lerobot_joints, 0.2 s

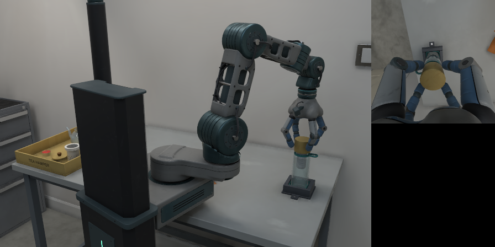R joints 70 -54 8 109 0 63 -70, 446 -253 187, 0 0 -100, 60 80 0, 63, tips 0 -41 157, 41 0 157, 0 41 157, -42 0 157. Torso joints 582. Base. Camera -680 -766 650, 69 65 -31, 68 -73 -2
{"j1.pos": 70.3, "j2.pos": -53.9, "j3.pos": 8.1, "j4.pos": 109.3, "j5.pos": 0.0, "j6.pos": 62.6, "j7.pos": -69.6, "grip.pos": 40, "thumb_x.pos": 0.0, "thumb_y.pos": -41.1, "thumb_z.pos": 157.1, "index_x.pos": 41.2, "index_y.pos": 0.0, "index_z.pos": 157.1, "middle_x.pos": 0.0, "middle_y.pos": 41.3, "middle_z.pos": 157.5, "ring_x.pos": -41.6, "ring_y.pos": 0.0, "ring_z.pos": 157.4, "t1.pos": 582.0, "forward.pos": 0.0, "left.pos": 0.0, "turn_left.pos": 0.0}

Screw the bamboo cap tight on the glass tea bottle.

{"j1.pos": 72.0, "j2.pos": -56.1, "j3.pos": 9.1, "j4.pos": 108.0, "j5.pos": 0.0, "j6.pos": 62.8, "j7.pos": -97.1, "grip.pos": 40, "thumb_x.pos": 0.0, "thumb_y.pos": -41.2, "thumb_z.pos": 157.1, "index_x.pos": 41.4, "index_y.pos": 0.0, "index_z.pos": 157.1, "middle_x.pos": 0.0, "middle_y.pos": 40.8, "middle_z.pos": 157.5, "ring_x.pos": -41.7, "ring_y.pos": 0.0, "ring_z.pos": 157.3, "t1.pos": 582.0, "forward.pos": 0.0, "left.pos": 0.0, "turn_left.pos": 0.0}
